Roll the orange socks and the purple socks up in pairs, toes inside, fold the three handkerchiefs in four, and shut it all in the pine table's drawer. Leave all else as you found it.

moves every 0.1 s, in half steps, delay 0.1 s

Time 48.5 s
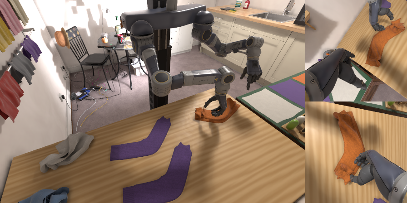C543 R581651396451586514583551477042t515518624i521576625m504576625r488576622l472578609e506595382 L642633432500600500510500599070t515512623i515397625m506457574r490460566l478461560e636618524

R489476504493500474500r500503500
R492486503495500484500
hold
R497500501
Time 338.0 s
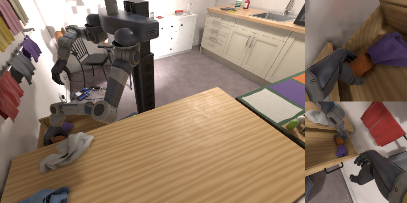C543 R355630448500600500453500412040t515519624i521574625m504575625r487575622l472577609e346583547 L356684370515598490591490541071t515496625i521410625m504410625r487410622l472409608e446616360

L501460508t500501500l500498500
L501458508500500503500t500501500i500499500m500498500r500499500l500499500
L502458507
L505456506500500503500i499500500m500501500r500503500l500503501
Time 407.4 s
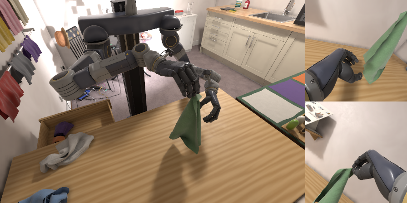C543 R531573339549567445545426450000t516543622i521556625m504554624r487552622l472553609e420577360 L556630364432552449446511584037t515479624i521427625m504426625r487426622l472424609e565639483

L484500491497470503500t500499500i500502500m500503500r500502500l500502500
L484500491497470503500t500497500i500502500m500501500
L484502491497468503500t500499500m500503500r500502500l500502500
L484502491497468503500t500497500i500502500m500501500r500502500
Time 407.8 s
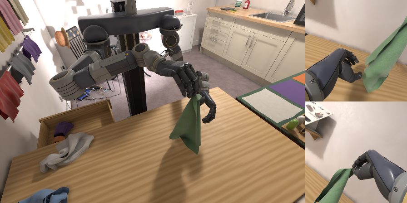C543 R531573339549567445545426450000t516543622i521556625m504554624r487552622l472553609e420577360 L553630361444549433428512568032t515477624i521430625m504429625r487428622l472426609e551646482

L484502491497468503500t500499500m500502500r500502500l500502500
L484502491498468504500t500496500i500503500
L486502492498468504500t500499500i500502500m500502500r500502500l500502500
L486502492497468503500t500496499i500502499
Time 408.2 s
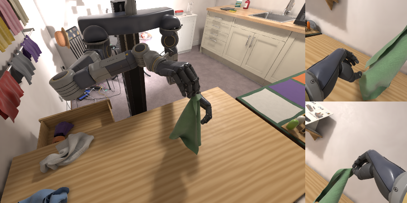C543 R531573339549567445545426450000t516543622i521556625m504554624r487552622l472553609e420577360 L550630358460546420413510549028t515474624i521432625m504431625r487430622l472428609e536650479

L484502491497468501500t499500500i500501500m500502500r500502500l500502500
L485502489497468503500t500497500i500502500m500501500
L487498490495470502500t500493498i500504499m500501499r500501500
L493496495496480500500t500501500i500500501m500501500
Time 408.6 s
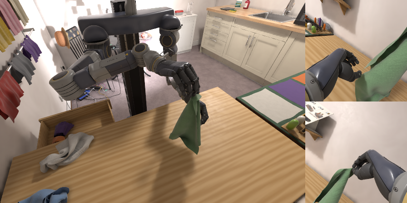C543 R531573339549567445545426450000t516543622i521556625m504554624r487552622l472553609e420577360 L547631356480544412404509527024t515472624i521434625m504433625r487432622l472430609e535650476

Li500498500
hold
Li500499500
hold
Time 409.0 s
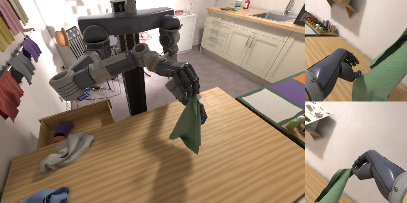C543 R531573339549567445545426450000t516543622i521556625m504554624r487552622l472553609e420577360 L547631355487542410402509518023t515472624i521434625m504434625r487433622l472431609e538650474

hold
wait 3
L494500493
L490498483
L491498476
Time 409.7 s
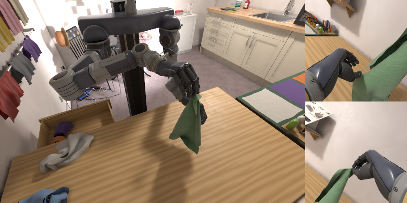C543 R531573339549567445545426450000t516543622i521556625m504554624r487552622l472553609e420577360 L546631354487542410402509518024t515473624i521433626m504434625r487433622l472431609e539650473

L493498475
L498500475e533488469
L503500477e530488472
L508500477
